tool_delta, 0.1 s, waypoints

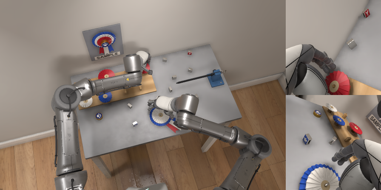R 78 1278 495, -1 100 0, -87 -1 50, 101, tips 9 -8 133, 26 109 136, 7 110 135, -11 44 71. L -3 1284 755, 0 100 0, -34 0 -94, 83, tips 10 -1 134, 26 -100 136, 7 -100 135, -11 -44 71. Base. Camera 1328, -1 91 42, 100 1 0

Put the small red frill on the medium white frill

R500500500501501500499t500500500i500500500m500499500r500500500 L500500499500500500487t501492500i500507500m500509500r500500499 B499501500
